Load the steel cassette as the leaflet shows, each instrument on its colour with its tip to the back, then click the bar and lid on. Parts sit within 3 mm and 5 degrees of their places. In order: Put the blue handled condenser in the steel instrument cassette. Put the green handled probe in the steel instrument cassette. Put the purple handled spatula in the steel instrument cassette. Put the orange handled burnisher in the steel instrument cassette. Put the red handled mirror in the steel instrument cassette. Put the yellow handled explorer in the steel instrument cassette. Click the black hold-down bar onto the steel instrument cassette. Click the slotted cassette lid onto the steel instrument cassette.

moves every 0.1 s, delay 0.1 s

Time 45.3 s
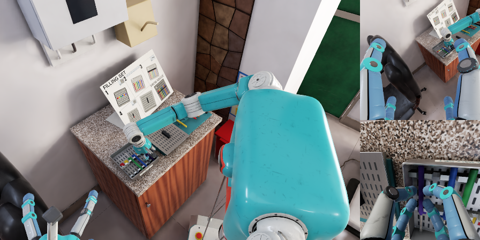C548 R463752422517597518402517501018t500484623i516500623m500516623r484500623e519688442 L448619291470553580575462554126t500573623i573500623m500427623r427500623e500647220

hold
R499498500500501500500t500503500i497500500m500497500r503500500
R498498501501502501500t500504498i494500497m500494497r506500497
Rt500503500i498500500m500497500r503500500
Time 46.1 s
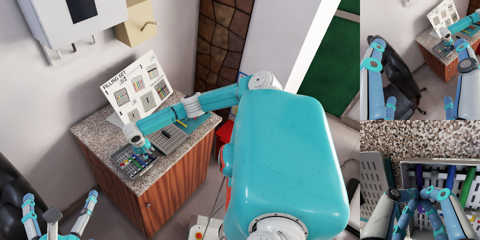C548 R462752422517597518401516503008t500489622i510500622m500510622r490500622e519688441 L448619291470553580575462554126t500573623i573500623m500427623r427500623e500647220

R500501500504500496500t500498501
R500503500508500492500r496500502
R499505499510500491500
R500505499509500491500
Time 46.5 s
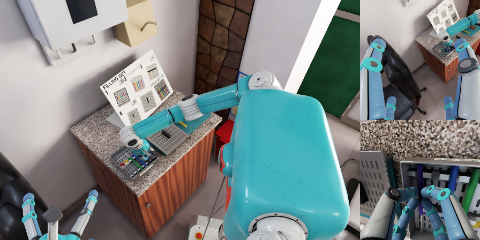C548 R462754422526593527403526505012t500487623i512500623m500512623r487500623e514685432 L448619291470553580575462554126t500573623i573500623m500427623r427500623e500647220

R501503500506500494500i501500500
R501500500
hold
hold
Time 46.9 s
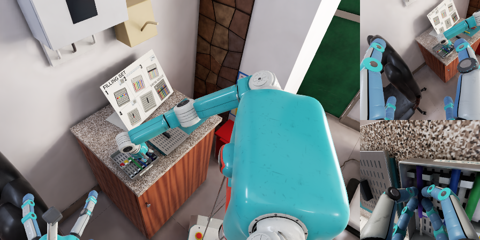C548 R462755422531589532405531506013t500487623i513500623m500513623r487500623e511683424 L448619291470553579575462554126t500573623i573500623m500427623r427500623e500647220

Rt500504500i495500500m500496500r504500500
Rt500505500m500495500r505500500
Rt500505500i494500500m500494500r505500500
Rt500505500i499500499m500500499r501500499
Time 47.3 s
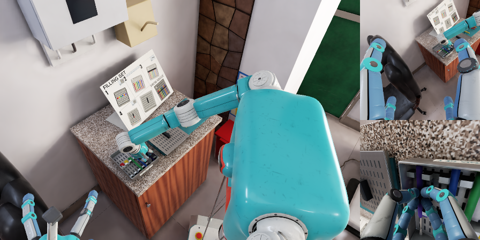C548 R462755422531590532405531506008t500490623i511500624m500511625r489500624e511683424 L448619291470553580575462554126t500573623i573500623m500427623r427500623e500647220

Rt500502499i495500497m500494497r505500497
Rt500503498i493500496m500492496r507500496
Rt500503497
hold
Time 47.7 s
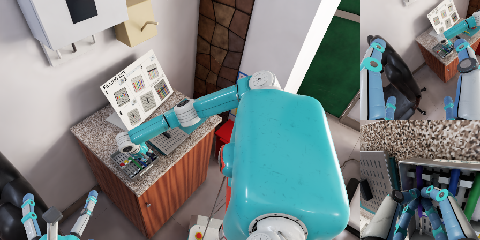C548 R462755422531590532405531506007t500491623i511500624m500512624r490500623e511683424 L448619291470553580575462554126t500573623i573500623m500427623r427500623e500647220

hold
hold
R501500501497500503500
R502499501494500506500
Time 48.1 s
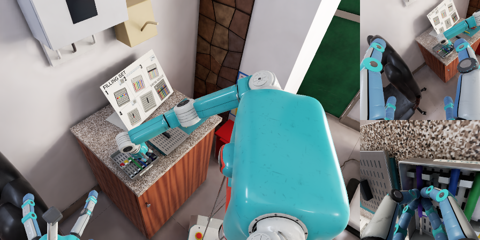C548 R462755422530590531405529506006t500492622i510500624m500511624r489500623e512684426 L448619290470553580575462554126t500573623i573500623m500427623r427500623e500647220

R503499502491500509500
R503500502489500510500
R503500502490500509500
R503500502492500507500
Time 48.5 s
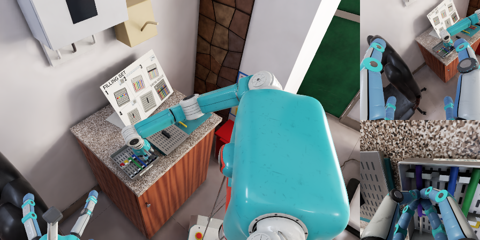C548 R462754423517597518401516503004t500493622i508500623m500509624r490500623e519689441 L448619291470553580575462554126t500573623i573500623m500427623r427500623e500647220

R503501501495500504500
R502501500
hold
hold
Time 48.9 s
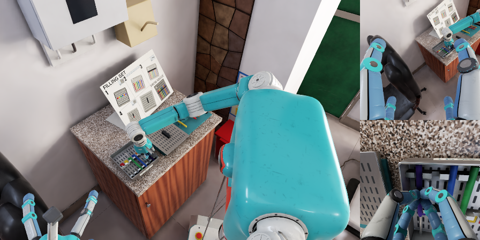C548 R462754423513598514401513502004t500493622i508500623m500509624r490500623e521690444 L448619291470553580575462554126t500573623i573500623m500427623r427500623e500647220

hold
R500499500500500500500
hold
R501499500
hold
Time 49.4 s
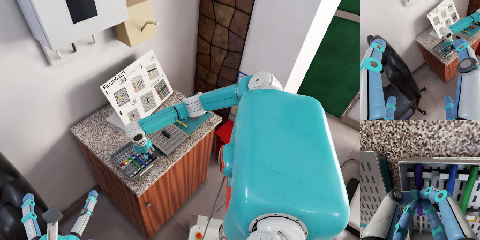C548 R462754423513598515401513503002t500493622i508500623m500508623r491500623e521690444 L448619291470553580575462554126t500573623i573500623m500427623r427500623e500647220

hold
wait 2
R501498500
Rt500498500i499500499m500499498r501500499
R500498500t500494501i504500500m500504500r496500500
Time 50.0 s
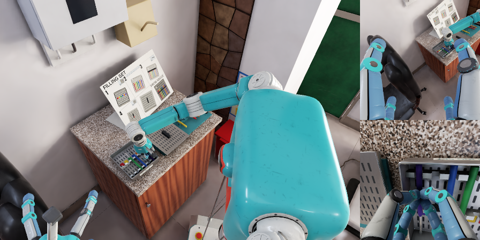C548 R462754423513598514401513502002t500492622i508500623m500508623r492500622e521690444 L448619291470553580575462554126t500573623i573500623m500427623r427500623e500647220

Rt500492501i508500500m500508500r493500500
R499499498504500496500i507500501r493500501
R498500496508500492500
R498501496510500490500
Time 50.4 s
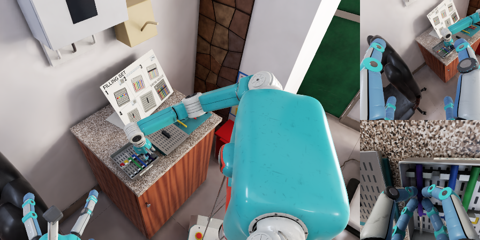C548 R462754422519596520402519503017t500485623i515500623m500515623r485500623e518688439 L448619291470553579575462554126t500573623i573500623m500427623r427500623e500647220

R500502498511500490500i501500500
R501503500510499491500
R501502501509499492500
R501500501506500495500
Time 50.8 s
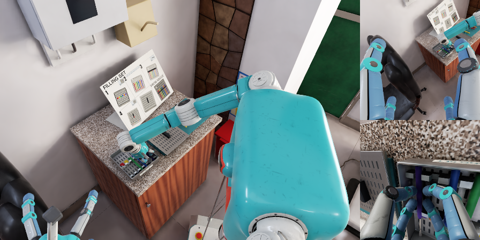C548 R462756422532589533405532506018t500484623i515500623m500516623r484500623e511682421 L448619291470553579575462554126t500573623i573500623m500427623r427500623e500647220

hold
hold
R501499501500500500500
R501499500
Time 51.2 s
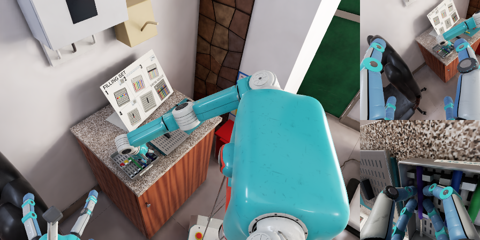C548 R462756423534587535406533507018t500484623i516500623m500516623r484500623e510681418 L448619291470553579575462554126t500573623i573500623m500427623r427500623e500647220

hold
Rt500502500i498500500m500498500r503500500
Rt500504500i495500500m500496500r505500500
R500499499r505500500
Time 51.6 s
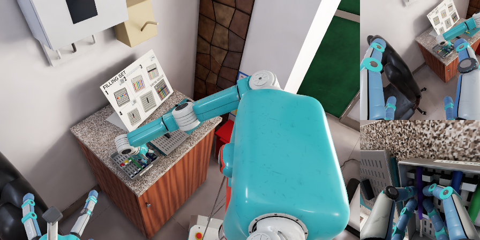C548 R462756423534587535406533507016t500486623i514500623m500515623r486500623e510681417 L448619291470553580575462554126t500573623i573500623m500427623r427500623e500647220

Rt500504500i495500500m500495500r506500500
Rt500501499i497500498m500497499r504500498
Rt500505497i492500495m500492496r510500494
hold
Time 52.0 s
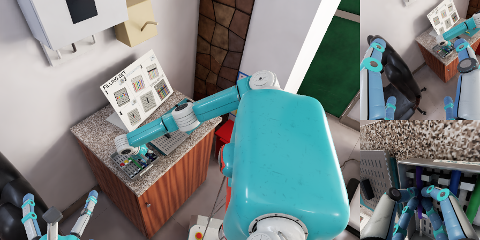C548 R462756422534587535406533507011t500488623i511500623m500512623r489500623e509680416 L448619291470553580575462554126t500573623i573500623m500427623r427500623e500647220

Rm500494496r508500495
Rt500504498i492500496m500492496r509500495
Rt500505497i490500495m500491495r511500494
Rt500506497i489500494m500489494r512500493
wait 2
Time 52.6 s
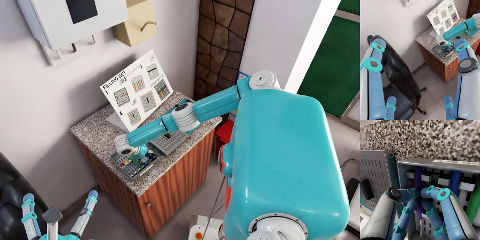C548 R462756422534587535406533507009t500489622i511500622m500512623r489500623e509680416 L448619291470553580575462554126t500573623i573500623m500427623r427500623e500647220

R501499500498500502500
R501499501495500505500
R502498502492500508500t500507496i488500493m500488493r513500492
R503498502490500509500t500508496i486500492m500487492r515500491
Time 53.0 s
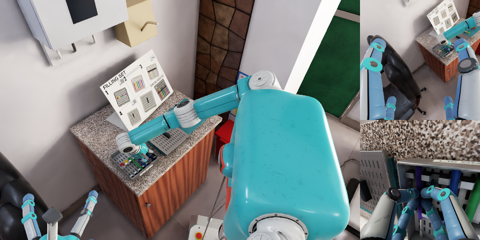C548 R462756423528591529404528505009t500489622i511500622m500512622r488500623e513685428 L448619291470553580575462554126t500573623i573500623m500427623r427500623e500647220

R503498502489500510500t500509495i484500491m500485491r517500490
R502498502490500510500i484500490m500484490
R502498502494500506500t500508496i486500492m500487492r515500492
R501498501t500506497i489500494m500489494r512500493
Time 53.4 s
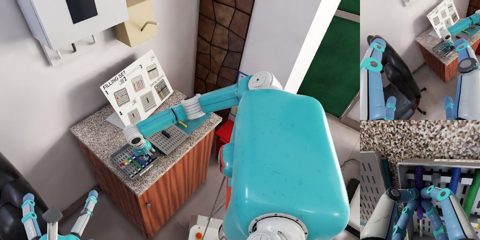C548 R462756423516597517401516503009t500489622i511500622m500512622r489500623e520690441 L448619291470553580575462554126t500573623i573500623m500427623r427500623e500647220

hold
R501499500500500500500
hold
Rt500503498i493500496m500493496r509500495
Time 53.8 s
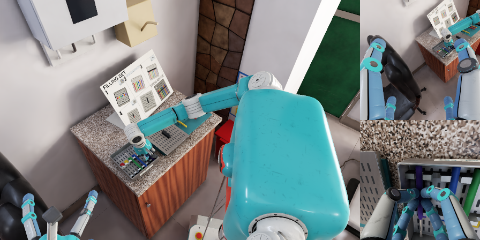C548 R462756423516597517401516503009t500489622i511500622m500512622r488500623e520690441 L448619291470553580575462554126t500573623i573500623m500427623r427500623e500647220

Rt500499500i499500499m500499499r501500499
Rt500496501i504500500m500504500r496500500
Rt500495502i505500501m500504501
Rt500495502i505500501m500505501r495500501
Rt500497501m500503501
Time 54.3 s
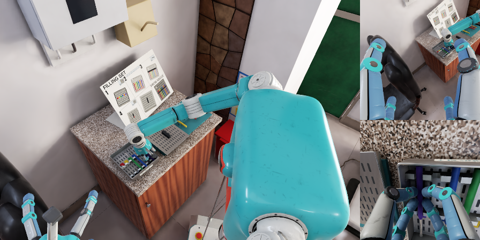C548 R462756423516597517401516502017t500485623i515500623m500515623r487500622e520690441 L448619291470553580575462554126t500573623i573500623m500427623r427500623e500647220

Rt500499500i501500500m500501500r495500501
Rt500501500r495500502
R500499500503500497500
R500500499507500494500
R499500498509500492500
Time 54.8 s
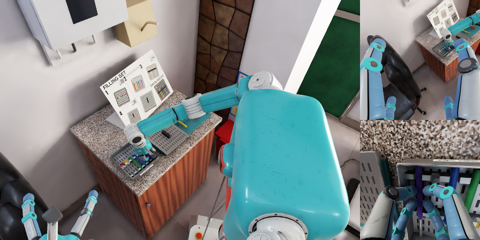C548 R462756423519596520402519503018t500484624i516500623m500516623r484500623e517688437 L448619291470553580575462554126t500573623i573500623m500427623r427500623e500647220

R499500498509500491500r499500500
R500499498509500491500r501500499
R500499498508500492500t500500499r502500499
R500499499505500496500
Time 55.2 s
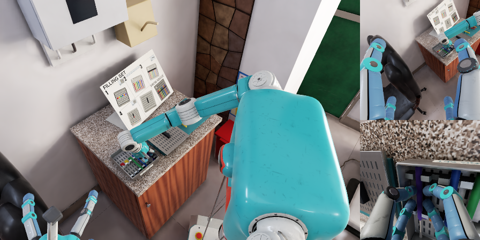C548 R462756423532589532405531506018t500484624i516500623m500516623r483500623e511682421 L448619291470553579575462554126t500573623i573500623m500427623r427500623e500647220

R501498500
Rr501500500
hold
hold
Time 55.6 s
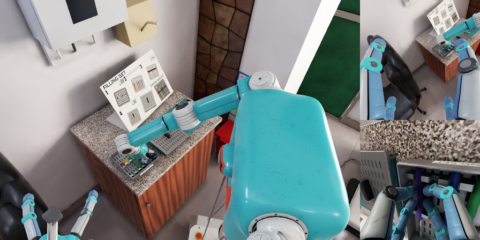C548 R462756423534588534406533507018t500484623i516500623m500516623r484500623e510682419 L448619291470553579575462554126t500573623i573500623m500427623r427500623e500647220

R501499500
R502499501
R502499501
hold
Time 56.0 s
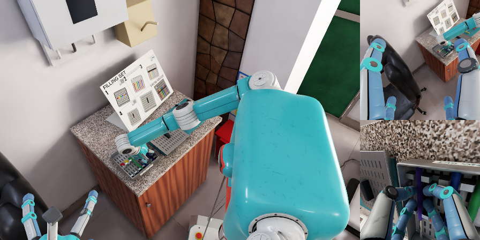C548 R463756423533588534406533507018t500484623i516500623m500516623r484500623e510682420 L448619291470553580575462554126t500573623i573500623m500427623r427500623e500647220

hold
Rt500503500i497500500m500496500r504500500
Rt500504500i496500500r505500500
Rm500495500r505500500
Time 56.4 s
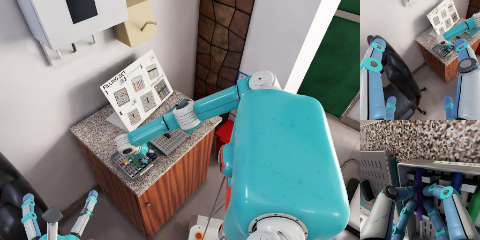C548 R463756423534588534406533507016t500485623i515500623m500515623r485500623e510682420 L448619291470553580575462554126t500573623i573500623m500427623r427500623e500647220

Rt500499500i499500500m500499500r502500500
Rt500504498i493500497m500492496r508500496
Rt500509495i487500493m500486492r514500492
Rt500512493i483500490m500482489r518500489
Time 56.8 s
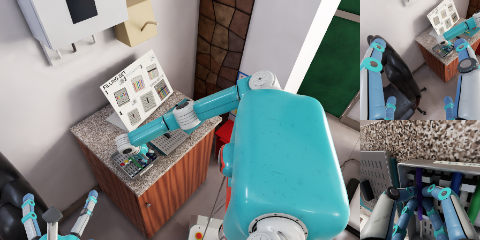C548 R463756423533588535406533507013t500487623i512500623m500513623r488500623e510682420 L448619291470553580575462554126t500573623i573500623m500427623r427500623e500647220

Rt500509495i487500492m500486492r515500491
Ri485500491m500484491r516500490
hold
hold
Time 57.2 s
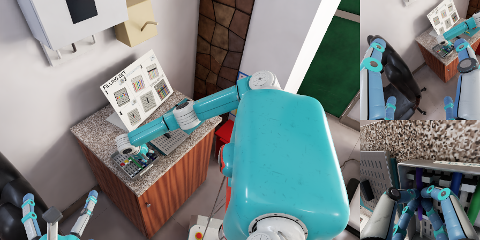C548 R463756423533588534406533507009t500490621i511500622m500512622r489500622e510682420 L448619291470553580575462554126t500573623i573500623m500427623r427500623e500647220

R501499501499500501500
R501499501498500502500
R501498501496500503500
R502498501495500504500
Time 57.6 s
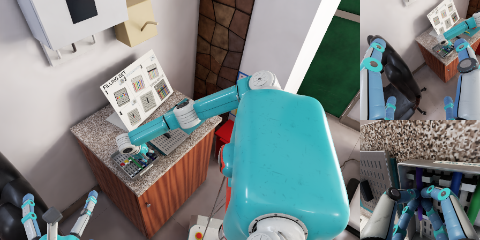C548 R463756423532589533405531506009t500490621i511500622m500512622r489500622e512684425 L448619291470553580575462554126t500573623i573500623m500427623r427500623e500647220

R502498501495500505500
R502498501495500505500
hold
hold
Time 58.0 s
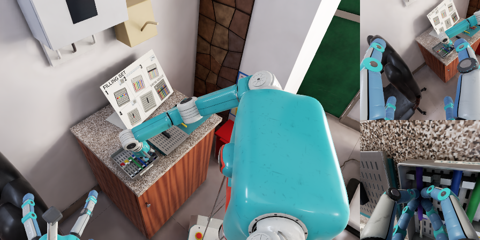C548 R463756423525593526403525504009t500490621i511500622m500512622r489500622e515687433 L448619291470553580575462554126t500573623i573500623m500427623r427500623e500647220

hold
Rt500505497i488500493m500488493r512500493
Rt500502499i496500498m500496498r504500498
Rt500499500i501500500m500501500r499500500
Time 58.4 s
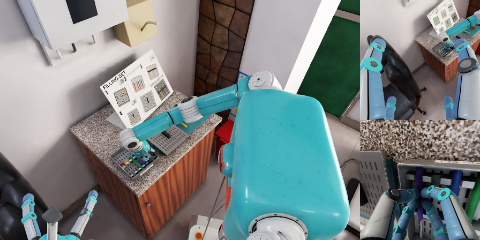C548 R463756423526593526403525504009t500490621i511500622m500512622r489500622e515687433 L448619291470553580575462554126t500573623i573500623m500427623r427500623e500647220

Rt500498500i502500500m500502500r498500500
hold
hold
Ri501500500
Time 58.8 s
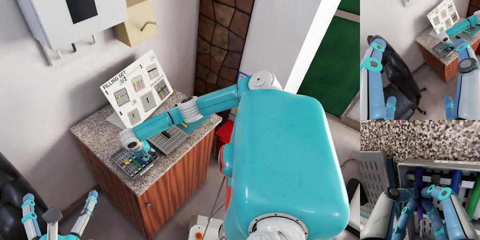C548 R463756423525593526403525504012t500488621i513500622m500513622r487500622e515687433 L448619291470553580575462554126t500573623i573500623m500427623r427500623e500647220

hold
R501498500
R500495500m500501500
R499493499
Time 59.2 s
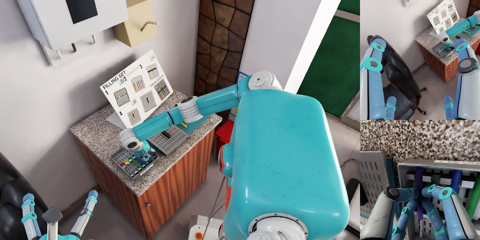C548 R463756423526593526403525504013t500488621i513500622m500514622r487500622e515687433 L448619291470553580575462554126t500573623i573500623m500427623r427500623e500647220

R498492498
R499493498t500499501i501500500m500501500r498500500
R500495498t500498502i502500501
Rt500497502m500501501r497500501
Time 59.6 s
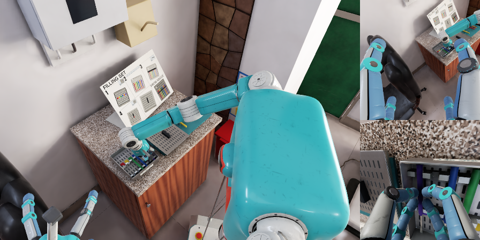C548 R462753423526593526403525504014t500487622i514500622m500514622r487500622e515686433 L448619291470553580575462554126t500573623i573500623m500427623r427500623e500647220

Rm500501501
hold
R500498500t500499500i501500500
R499493499
